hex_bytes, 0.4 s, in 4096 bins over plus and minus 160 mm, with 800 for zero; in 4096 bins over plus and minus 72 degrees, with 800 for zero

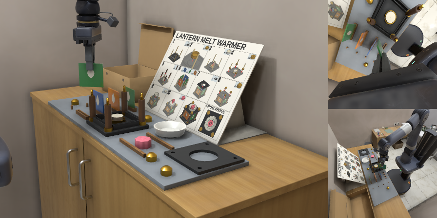R -222 234 1235, 0 100 0, -12 0 -99, 3. Base. Camera 414, 0 29 96, 100 -1 0

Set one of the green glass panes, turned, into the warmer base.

A568FB6D38037F9471FFB800800800
